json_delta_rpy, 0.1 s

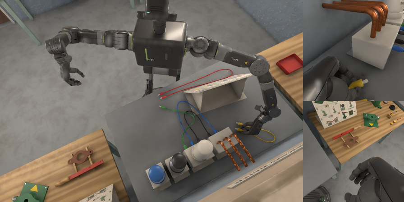R 276 -409 1203, -22 42 -88, 84 -38 -39, 28, tips 15 25 124, 21 69 125, 4 68 125, -12 69 122, -28 71 110. L 319 577 855, -4 -56 -83, -100 7 0, 1, tips 17 -36 124, 15 -60 125, 7 -44 66, -10 -41 58, -22 -41 53. Base. Camera 740 132 2089, -40 -13 -91, -17 98 -6

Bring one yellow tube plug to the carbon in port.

{"right": {"position": {"x": 0.2, "y": 0.3, "z": 0.1}}, "left": {"position": {"x": -1.9, "y": 1.4, "z": 17.2}, "rotation": {"roll": 0.1, "pitch": 0.7, "yaw": -1.1}, "grip": 0.00, "thumb": {"thumb_x": -0.1, "thumb_y": 2.4, "thumb_z": 2.8}, "index": {"index_x": -0.4, "index_y": -2.0, "index_z": 1.7}, "middle": {"middle_x": 0.0, "middle_y": 0.0, "middle_z": -1.1}, "ring": {"ring_x": 0.1, "ring_y": -0.7, "ring_z": -1.5}}}
